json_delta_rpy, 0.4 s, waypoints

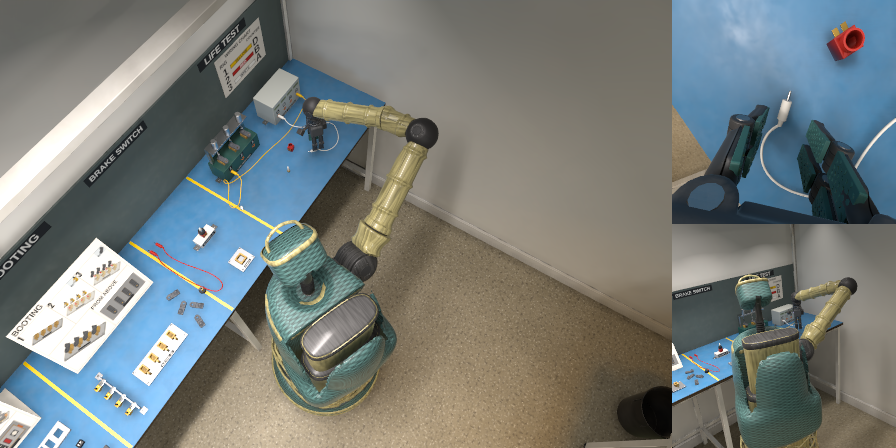R 658 -453 64, 0 0 -100, 95 -32 0, 45. Base. Camera -419 204 1847, 35 -25 -90, -59 -80 -1

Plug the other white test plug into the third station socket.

{"arm": {"position": {"x": -2.9, "y": 0.9, "z": -17.0}, "rotation": {"roll": -0.1, "pitch": 0.2, "yaw": 0.0}, "grip": 0.27}}
